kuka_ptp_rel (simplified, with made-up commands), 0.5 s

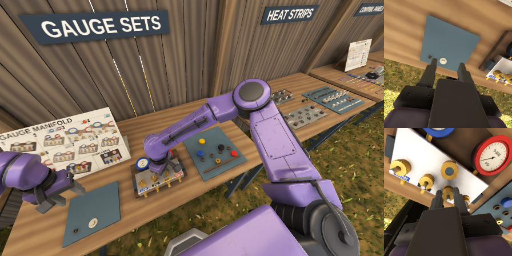R joints 114 16 57 107 -54 -70 54, 420 -21 71, 0 0 -100, 71 -71 0, 27. L joints 128 72 51 121 68 99 -155, 427 305 143, 0 0 -100, 19 -98 0, 50. Torso joints 784. Base. Camera 124 -32 644, 64 -28 -72, -40 -92 0

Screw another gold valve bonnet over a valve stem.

R: PTP_REL {A1 0.87, A2 -1.20, A3 -1.78, A4 -0.35, A5 0.44, A6 2.25, A7 8.80}
R: GRIP(0.0)
L: PTP_REL {A1 -0.02, A2 -0.11, A3 0.03, A4 -0.19, A5 0.10, A6 0.01, A7 -0.12}
